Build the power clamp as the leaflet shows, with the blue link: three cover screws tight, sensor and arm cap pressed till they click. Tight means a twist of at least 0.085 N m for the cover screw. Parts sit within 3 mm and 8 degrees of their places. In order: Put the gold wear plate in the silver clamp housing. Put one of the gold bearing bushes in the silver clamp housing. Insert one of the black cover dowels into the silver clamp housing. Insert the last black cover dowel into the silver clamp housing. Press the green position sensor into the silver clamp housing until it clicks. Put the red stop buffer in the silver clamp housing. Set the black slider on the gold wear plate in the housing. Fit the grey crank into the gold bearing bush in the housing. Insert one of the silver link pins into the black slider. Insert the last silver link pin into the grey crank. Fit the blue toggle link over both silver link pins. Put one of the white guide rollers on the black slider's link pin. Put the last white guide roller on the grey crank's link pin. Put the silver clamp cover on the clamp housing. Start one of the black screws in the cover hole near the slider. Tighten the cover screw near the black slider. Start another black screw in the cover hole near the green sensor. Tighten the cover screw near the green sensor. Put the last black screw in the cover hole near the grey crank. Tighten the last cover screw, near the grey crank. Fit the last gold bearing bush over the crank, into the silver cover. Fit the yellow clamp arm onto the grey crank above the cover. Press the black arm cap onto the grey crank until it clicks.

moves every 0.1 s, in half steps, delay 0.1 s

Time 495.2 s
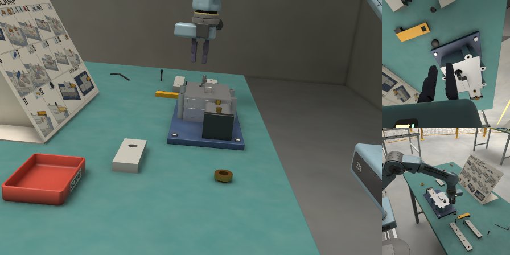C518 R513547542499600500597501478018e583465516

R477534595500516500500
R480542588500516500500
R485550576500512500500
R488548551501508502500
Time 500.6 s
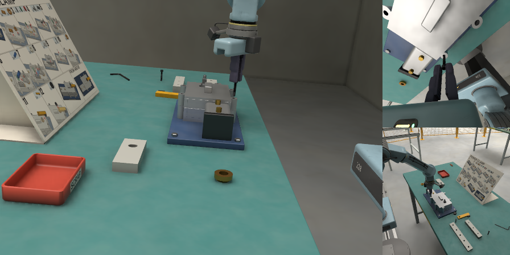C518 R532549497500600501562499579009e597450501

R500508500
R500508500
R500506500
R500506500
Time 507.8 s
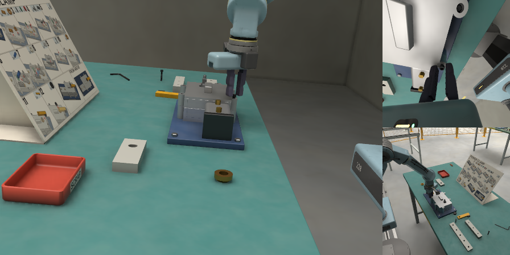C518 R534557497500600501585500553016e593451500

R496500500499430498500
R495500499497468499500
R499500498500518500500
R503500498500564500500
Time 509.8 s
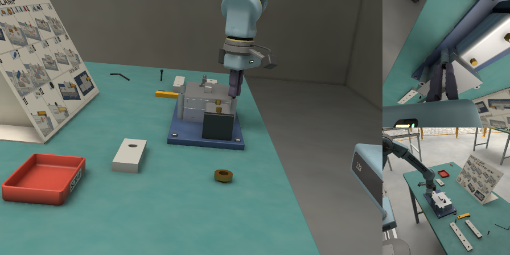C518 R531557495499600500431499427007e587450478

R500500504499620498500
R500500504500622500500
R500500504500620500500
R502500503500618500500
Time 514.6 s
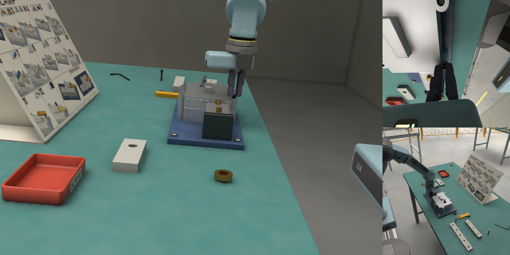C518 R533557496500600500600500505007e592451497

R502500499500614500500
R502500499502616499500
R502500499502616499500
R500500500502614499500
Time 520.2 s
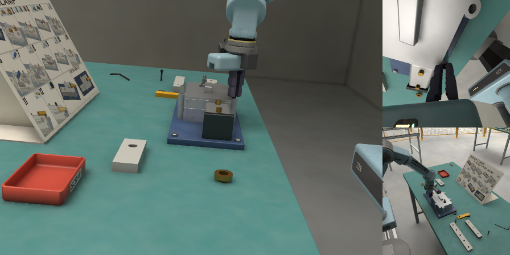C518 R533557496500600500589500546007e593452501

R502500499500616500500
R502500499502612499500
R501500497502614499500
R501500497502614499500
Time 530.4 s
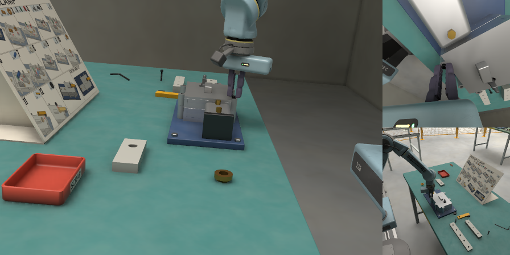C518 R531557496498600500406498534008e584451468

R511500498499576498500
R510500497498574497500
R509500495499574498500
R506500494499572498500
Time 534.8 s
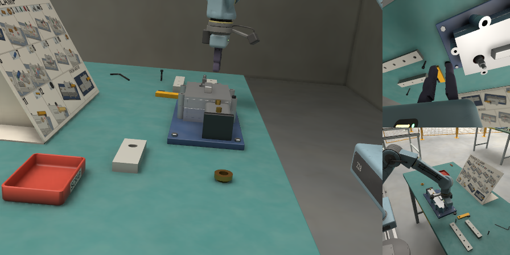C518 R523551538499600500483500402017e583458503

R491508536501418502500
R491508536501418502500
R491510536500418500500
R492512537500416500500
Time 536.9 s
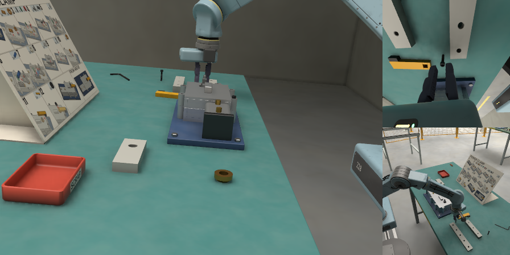C518 R517566562500600500599500513017e582478531

R497512499
hold
hold
R502500499500500500483
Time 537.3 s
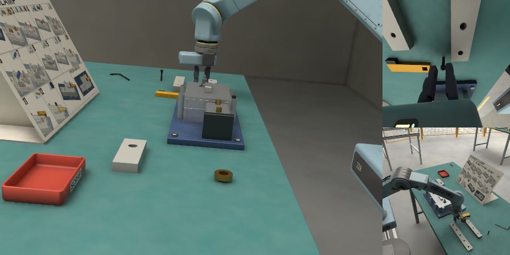C518 R517568562500600501599500513017e581479531

hold
hold
hold
hold
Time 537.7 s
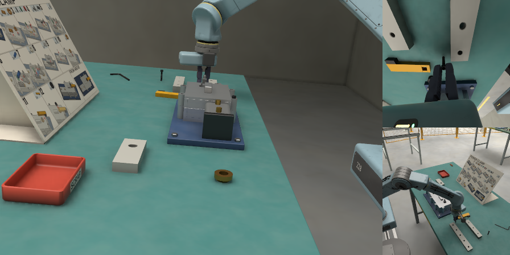C518 R517568561500600501599500513009e582479531

hold
hold
hold
R499474498
R497446490500498500500
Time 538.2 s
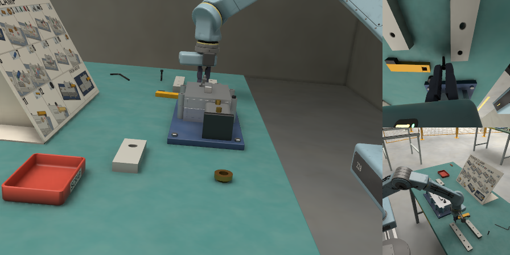C518 R517568561500600500599500513008e582479531

R492426467500490500500
R486424441500482500500
R483430420500474500500
R481444409500472500500
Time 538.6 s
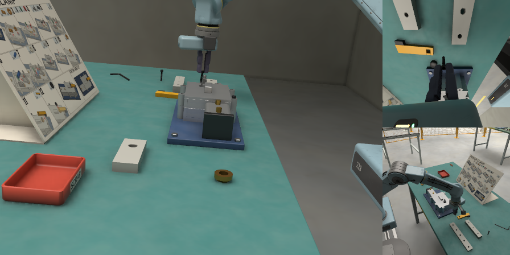C518 R515554555499600501598501520008e584471525

R480454403499472498500
R477462399499470498500
R476470398500468500500
R478478397500468500500
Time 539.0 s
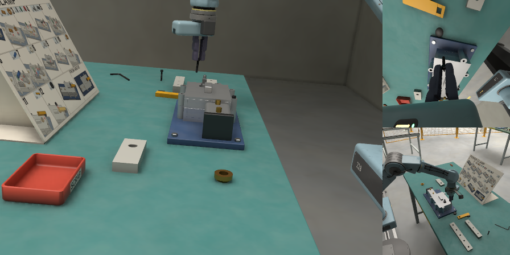C518 R511543534500600501591500541008e584464515

R476484393500468500500
R478494397500468500500
R480508403498470501500
R481520413498474501500
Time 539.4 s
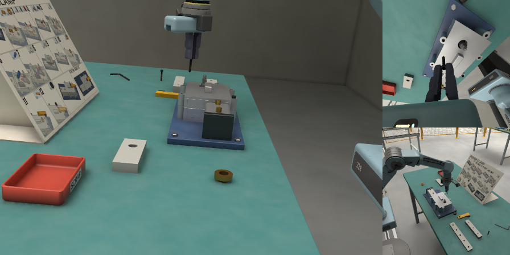C518 R506540514500600501580500560008e582461507

R486530441499482498500
R492534470500490500500
R497522488
hold
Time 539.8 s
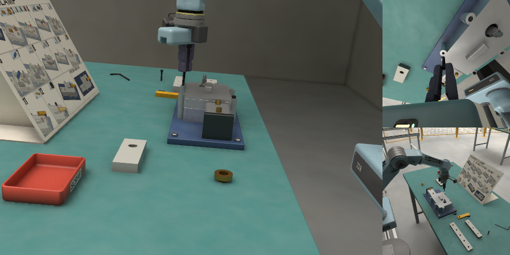C518 R503546498500600500568500573008e577463503

R500500500
hold
hold
hold
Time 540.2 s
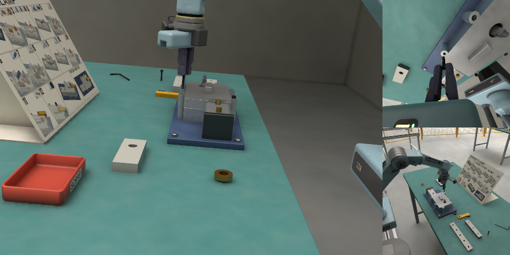C518 R503547497499600500568500573008e577463503

R500502500
R500506500501500497500
R501508502502500496500
R501508502
R500508500
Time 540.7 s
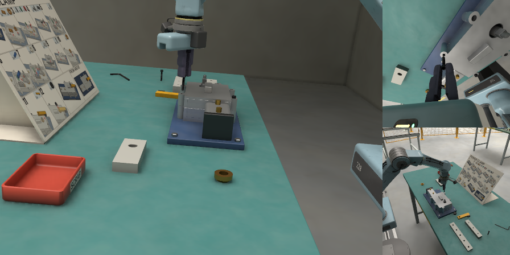C518 R503548497501600501568498573008e576464503

R500508500
R500508500
R500506500
R500506500
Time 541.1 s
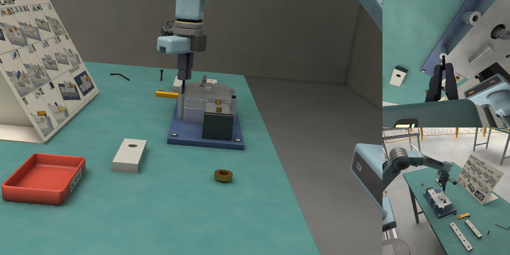C518 R503550497501600501568498573008e575464503

R500506500
R500508500
R500510500
R500510500
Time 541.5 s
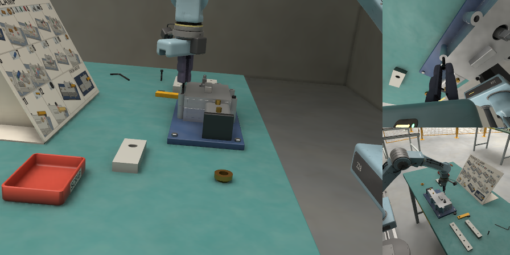C518 R503551497501600501568498573008e575465503

R500510500
R500512500
R500512500
R500512500
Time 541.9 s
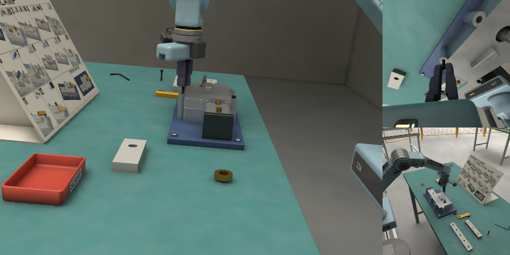C518 R503553498501600501568498573008e574466504

R500512500
R500512500
R500510500
R500508500
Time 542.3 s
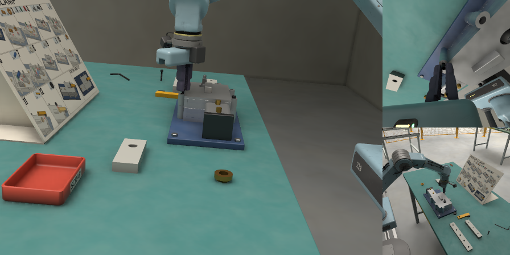C518 R503556497501600501568499573008e573467504

hold
hold
R503502501500534500500
R503502498500572500500e500494488
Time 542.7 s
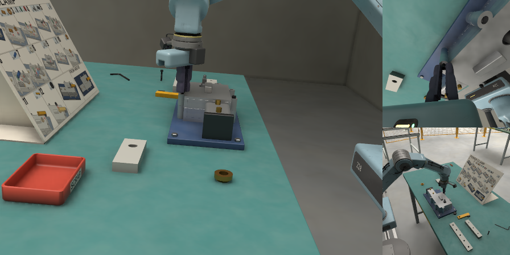C518 R503557497501600501570499571008e573467504

R503502498500596500500
R503502498500608500500
R502502496500614500500
R502502496500614500500
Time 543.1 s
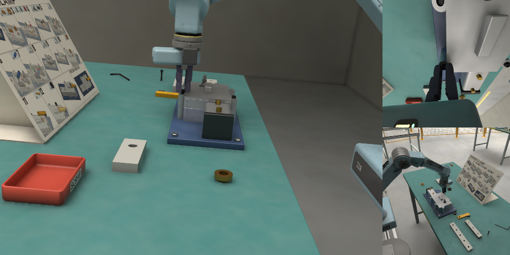C518 R503557497500600500600500506008e572465500

R501502495502614499500
R501502495501614497500
R501502495499612498500
R500502496500612500500
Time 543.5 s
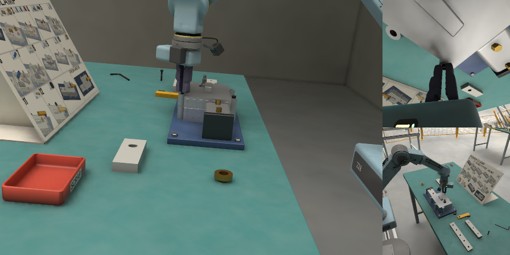C518 R502557496500600499571500430008e571464493

R500502496499616498500
R498502497499616498500
R498502497499620498500
R498502497499620498500
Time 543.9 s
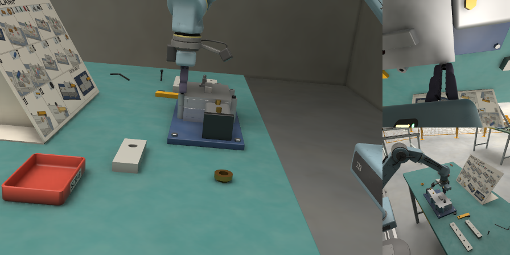C518 R502557496499600499493499400008e570463485

R496502498499620498500
R496502498499620498500
R497502499498620501500
R497502499498618501500
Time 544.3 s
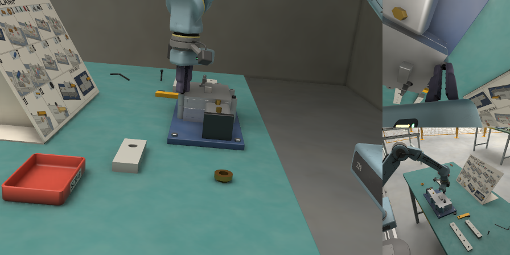C518 R501557496498600500418499443008e568464477

R498502501497620499500
R498502501497620499500
R498502501500618500500
R499502503500618500500
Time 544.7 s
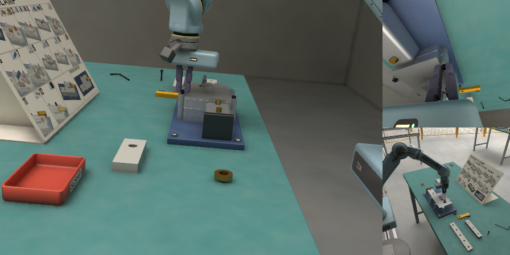C518 R501557497499600500404499528008e566466468

R501502502498618501500
R501502502499618503500
R501502502501610502500
R501502502500596500500
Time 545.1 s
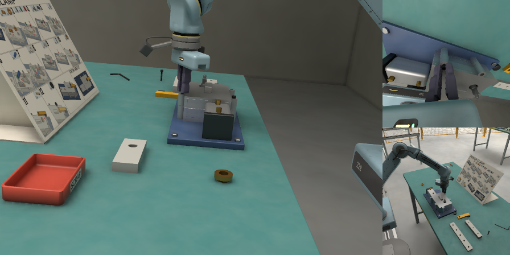C518 R501557498499600501460499592008e563470459

R501502502501566502500
R498502501501528502500
hold
hold
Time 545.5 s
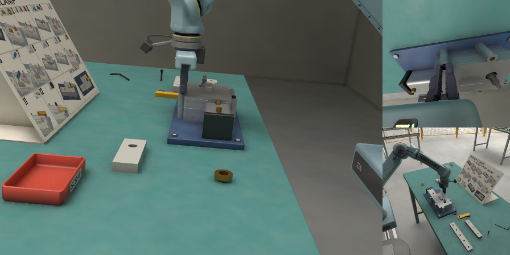C518 R502557498500600501498499600008e561473453

R497500502498462501514
R495498503497420499508
R494496501497396499500
R493498497500388500500
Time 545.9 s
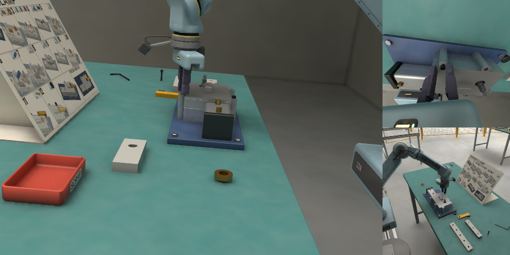C518 R501557498500600500469500595018e562471457

R495498496500382500500
R496498493500382500500
R498500492500382500500
R500500493500382500500
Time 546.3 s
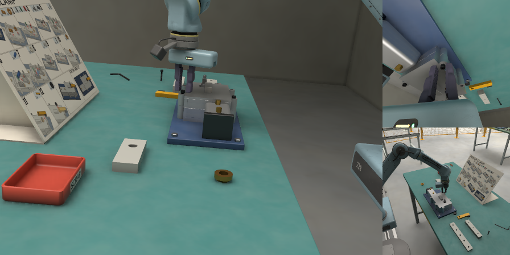C518 R500556497499600500404499528016e564467466

R501500495500382500500
R503500493500382500500
R503500493500384500500
R506500494500382500500
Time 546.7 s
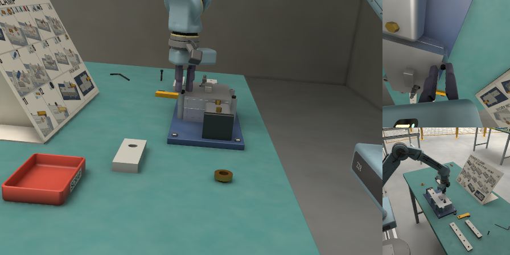C518 R500557496499600500418499443016e567464474

R507500496500382500500
R508500498500384500500
R507500500500382500500
R507500500502382499500
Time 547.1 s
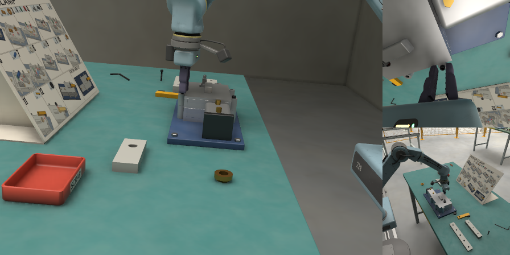C518 R502557495499600500493500400016e570463482

R505500501500386500500
R507500503500388500500
R507500508500388500500
R505500504500386500500
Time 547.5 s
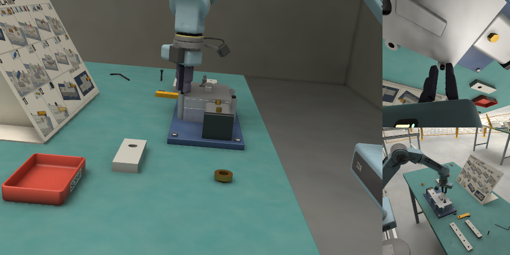C518 R503557495500600500570500429016e572463490

R501500506500388500500
R501500509500388500500
R500500507500392500500
R500500507500392500500
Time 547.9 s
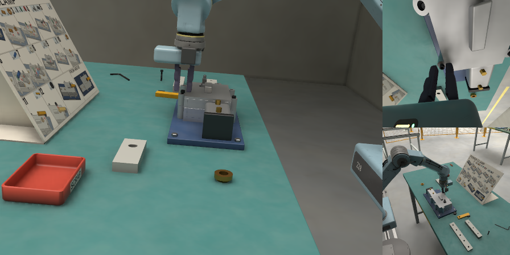C518 R504556497500600501600500507016e573464498

R497500507500396500500
R496500505499402498500
R497502502499426498484
R496502498500466500500
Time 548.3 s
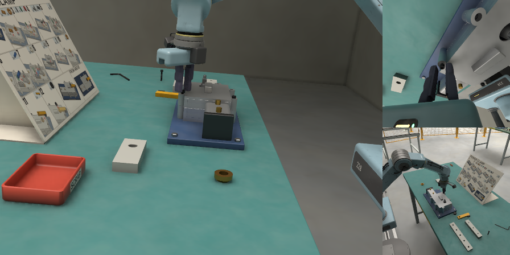C518 R503557498500600501568500573016e574466505

R498500497500514500500
R501500497500558500500
R501500497500588500500
R501500497500602500500
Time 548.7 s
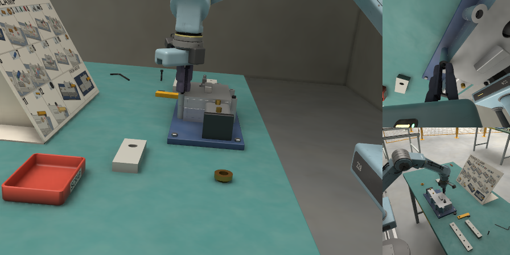C518 R503557497500600500582500558008e573467504

R501500497500608500500
R501500497500612500500
R501500497500612500500
R501500497502612499500
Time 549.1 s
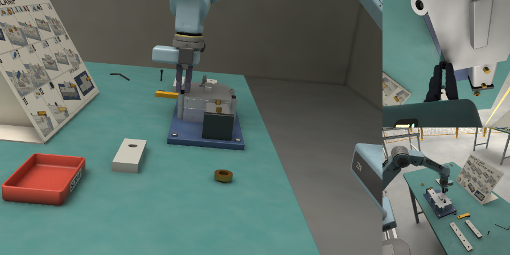C518 R503557496499600499598500480008e572464497

R501500497502612499500
R501500497502610499500
R499500498502612499500
R499500498500616500500
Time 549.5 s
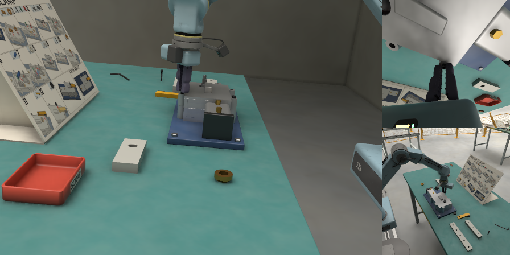C518 R502557496499600500550500414008e571463490

R500500500500616500500
R500500500499618498500
R497500499499618498500
R498500501499618498500
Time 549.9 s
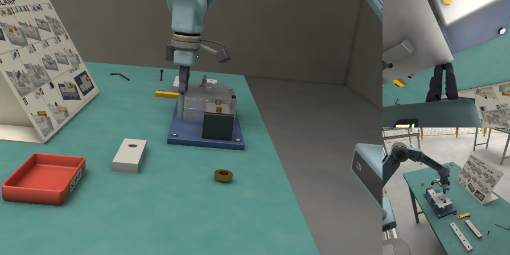C518 R502557496499600500465499406008e569463482

R498500501499616498500e492506470
R499500503499616498500
R499500503500616500500
R500500504500618500500
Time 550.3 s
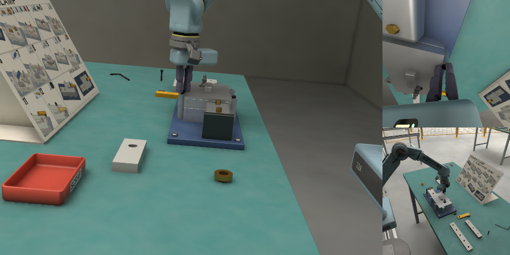C518 R501557496499600500406499467007e567464474

R500500504499618498500
R502500503499618498500
R502500503500618500500
R504500502500616500500
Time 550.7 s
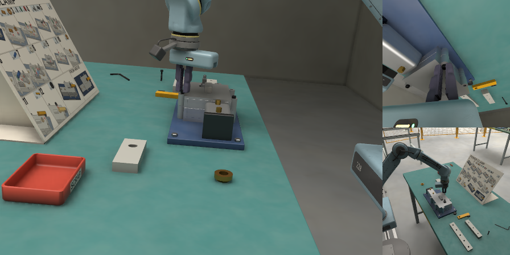C518 R501557497500600500415500553007e565467466

R504500502500616500500
R505500501500608500500
R505500501500592500500
R503500501500556500500
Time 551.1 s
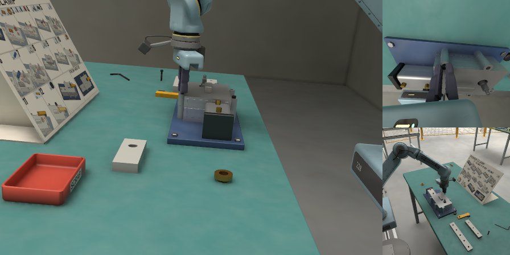C518 R501557498499600499482501598007e562471457

R503500501
hold
hold
R499500503500460500514
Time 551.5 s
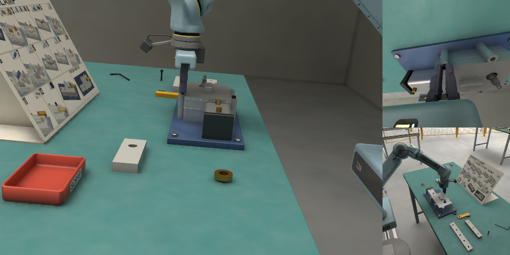C518 R502557498499600499498501600007e561472454

R498500504502420499508
R495500503502398499500
R493500497500386500500
R495500496500382500500
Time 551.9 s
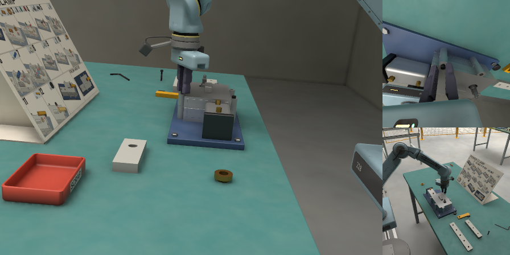C518 R501557498499600500442500582016e563470460

R496498493500382500500
R498500492499384498500
R499500494499382498500
R500500493500382500500
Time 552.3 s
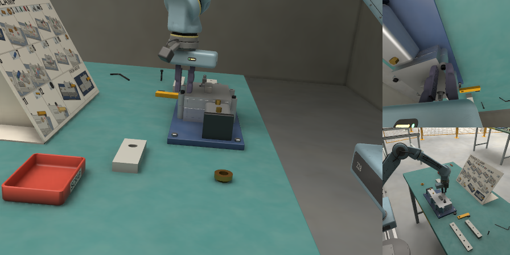C518 R500557497500600500400500507016e565466468

R502500492500382500500
R503498493500384500500
R504500495500382500500
R507500496500382500500
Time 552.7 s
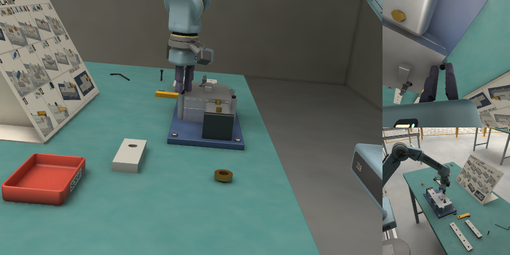C518 R501557495499600500432499427016e568464476

R508500498500382500500
R509500499500384500500
R508500502500384500500
R507500503500384500500
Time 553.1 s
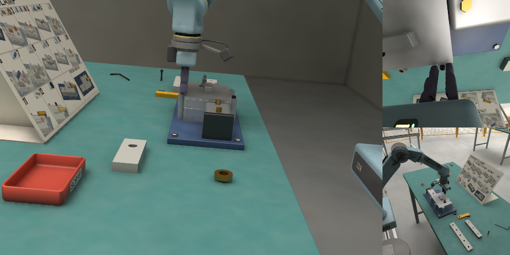C518 R502557495500600500502500400016e570463484

R507500503500388500500
R505500504500388500500
R504500507500388500500
R502500508500388500500
